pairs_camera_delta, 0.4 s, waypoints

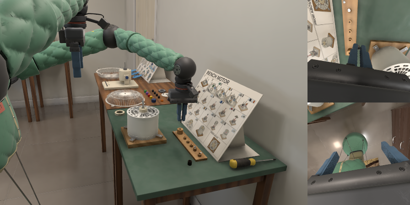R -229 -103 744, -3 94 35, 22 35 -91, 110. L 114 63 1015, -2 94 35, -99 2 -14, 8. Camera 540, 3 -94 -35

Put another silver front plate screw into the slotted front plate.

R: position x=+0 y=+0 z=+0 rotation rx=-0.1 ry=+0.0 rz=+0.0 | L: position x=-43 y=-39 z=+20 rotation rx=+0.6 ry=-25.1 rz=-9.4 grip=-8
